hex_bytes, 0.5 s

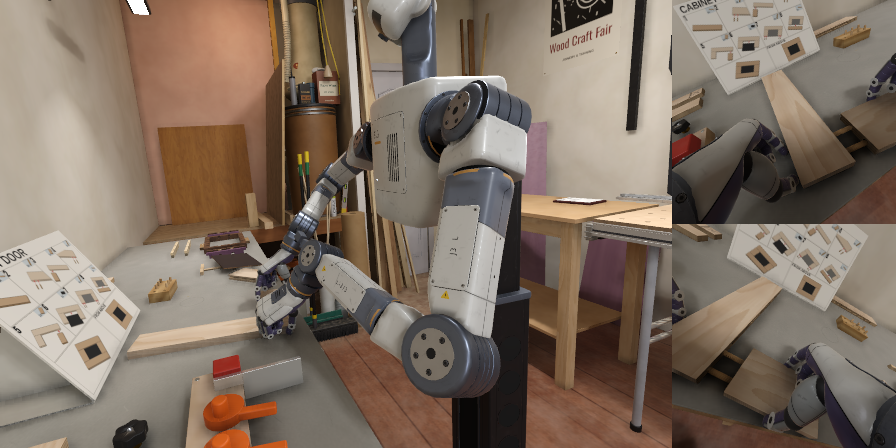R -205 367 915, 2 99 -16, -98 -1 -18, 50, tips 15 2 125, 15 90 126, 7 45 63, -10 42 56, -22 41 51. L -163 371 722, -7 94 33, 98 0 19, 19, tips 14 -22 124, 15 -70 125, 6 -44 74, -10 -40 66, -22 -39 60. Base. Camera 386, -1 18 98, 100 8 0

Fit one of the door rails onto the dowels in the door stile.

87C7FD816800800800A3B80080080080080080080080080080080080080080080085680681A800800800CAD800800800800800800800800800800800800800800800800800800
